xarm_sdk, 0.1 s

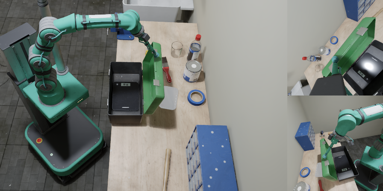R 445 516 349, 36 38 -85, 13 -93 -35, 40. Camera 1127 -371 1641, -35 42 -84, 70 71 6
arm.set_servo_cartesian([445.1, 516.2, 348.9, -157.5, -22.4, -0.9])
arm.set_gripper_position(850)

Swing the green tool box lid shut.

arm.set_servo_cartesian([451.3, 524.2, 332.3, -157.0, -22.7, -1.1])
